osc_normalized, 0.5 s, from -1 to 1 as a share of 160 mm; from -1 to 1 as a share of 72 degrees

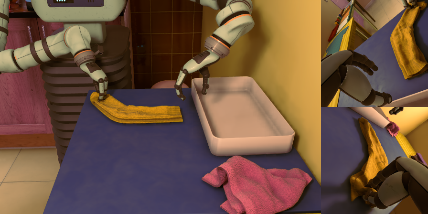R 324 98 814, 9 6 -99, 81 58 11, 1, tips 13 23 104, 18 37 104, 3 36 104. L 477 358 901, 0 0 -100, -34 94 0, 50, tips 12 -8 105, 18 -71 105, 3 -71 105. Base. Camera 1234 259 1271, -88 2 -48, 2 100 -1

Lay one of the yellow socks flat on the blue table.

[0.160, 0.127, 0.339, -0.101, 0.042, 0.139, 1.00, 0.000, 0.000, 0.000, 0.000, 0.000, 0.000, 0.000, 0.000, 0.000, 0.000, 0.000, 0.000, 0.000, 0.000, 0.000, -0.25, 0.000, 0.000, 0.000, 0.000, 0.000, 0.000, 0.000, 0.000, 0.000, 0.000, 0.000, 0.000]
